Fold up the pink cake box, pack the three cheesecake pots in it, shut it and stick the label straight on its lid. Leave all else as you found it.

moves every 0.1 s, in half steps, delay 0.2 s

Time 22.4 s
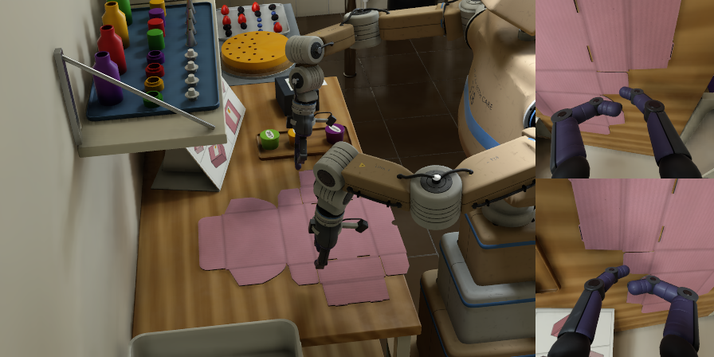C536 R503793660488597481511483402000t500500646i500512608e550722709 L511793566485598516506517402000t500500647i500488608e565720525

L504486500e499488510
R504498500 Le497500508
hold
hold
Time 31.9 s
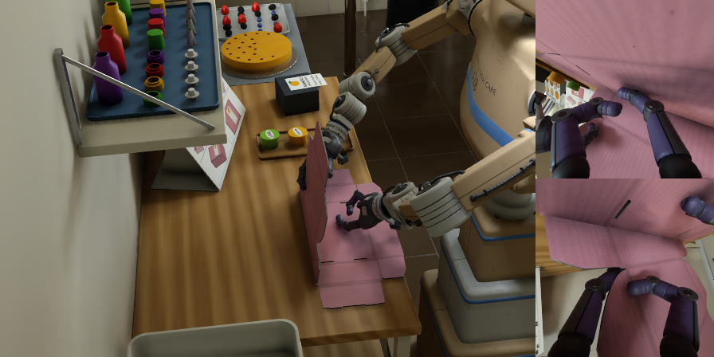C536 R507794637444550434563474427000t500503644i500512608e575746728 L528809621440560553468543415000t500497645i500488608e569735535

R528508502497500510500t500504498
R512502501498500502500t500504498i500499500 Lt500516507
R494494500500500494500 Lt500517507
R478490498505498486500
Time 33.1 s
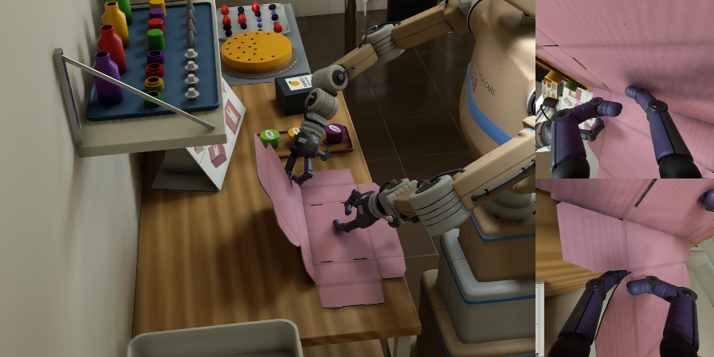C536 R495798639460566436556463426000t500503645i500511608e565740720 L527807617447567552473544415005t500510650i500488608e568731532

R498506554506516470500 L497496464488496445500t500502501e478452524
R500506548506516470500 L497498462488496445500t500501501
R507508537506514470500 L499502468490496453500t500503501
R512512527506514470500 L500510474493496461500t500502500
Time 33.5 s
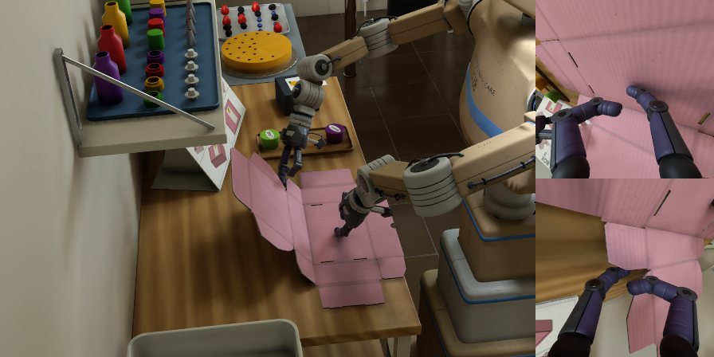C536 R493800650470576442539455420000t500500646i500511608e561735718 L526806610474585546492545411005t500510651i500488608e564720532

R517514513506512474500 L501518482496498474500t500501500
R520516502504510480500 L503522488497500484500t500499500
R516510497503506488500 L505518492t500500501
hold
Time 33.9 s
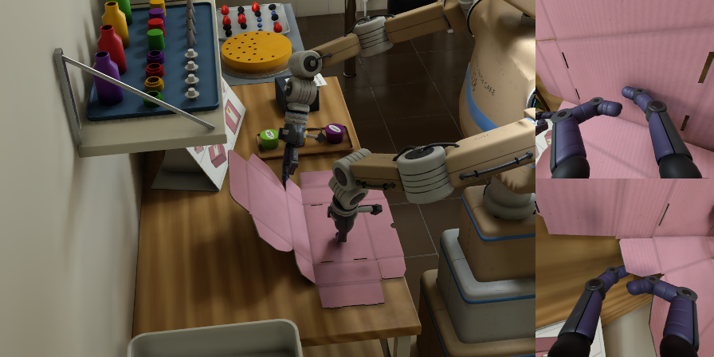C536 R495804656480583448521451415000t500500646i500511608e558731714 L525808605495590543505543410000t500502646i500488608e562718539

L506510502t500506503
Lt500508504
hold
Lt500510505
R502498500 Lt500511505
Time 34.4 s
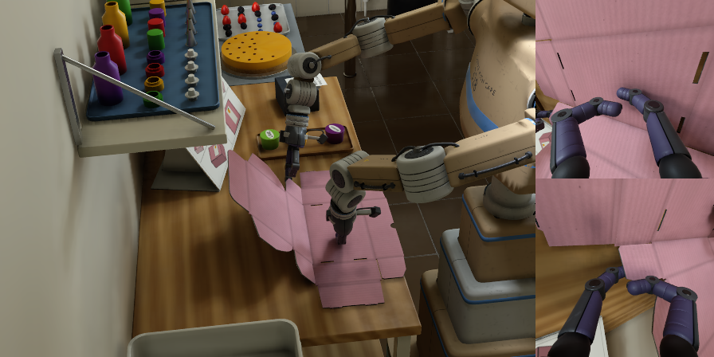C536 R497805655483584449518452414000t500500646i500511608e557731712 L525810604497591542505542410000t500496644i500488608e562719540

R500498500 Lt500511506
Lt500512506
R502496500 Lt500512506
L506508502t500513506
hold
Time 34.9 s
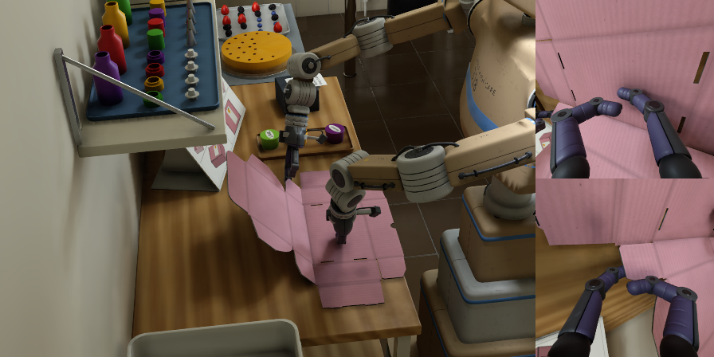C536 R496805655482584449518452414000t500500646i500511608e557731712 L525809604497591542505542410000t500497644i500488608e562719540

R508496497 Lt500514507
R517494491
R531486485 Lt500514507
R550472480 Lt500515507
R561468469
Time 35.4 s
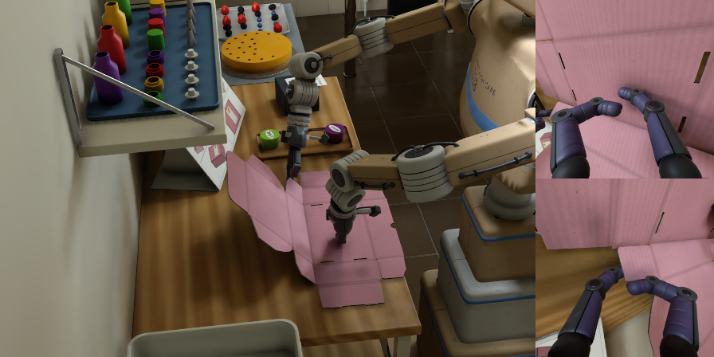C536 R498805654482584449518452414000t500500646i500511608e557732713 L525809605497590542505543410000t500498645i500488608e562718540

R558472455
R545482438 Lt500515507
R528496426
R512510423500500500500t500501499 Lt500516507
